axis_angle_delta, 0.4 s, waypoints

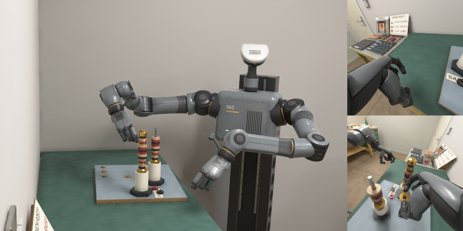R 581 -318 198, -30 31 -90, 81 58 -7, 13, tips 17 25 108, 26 65 110, 6 44 64, -13 41 57. L 670 -1 90, -9 -42 -90, -100 5 7, 23, tips 17 -19 108, 26 -73 109, 6 -44 75, -13 -40 66. Camera 2174 550 648, -90 -40 -18, -41 91 4

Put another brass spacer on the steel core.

right position: -4.2 4.1 7.0; rotation: -0.13 -0.14 0.98 1.5; gripper: 0.0; thumb: 0.1 0.7 -0.3; index: -0.1 -0.8 -0.4; middle: 0.0 0.0 0.0; ring: 0.0 0.0 0.0
left position: 0.0 0.0 0.0; gripper: 2.3; thumb: 0.0 0.0 0.0; index: 0.0 0.1 0.0; middle: 0.0 0.0 -0.1; ring: 0.0 0.0 -0.1
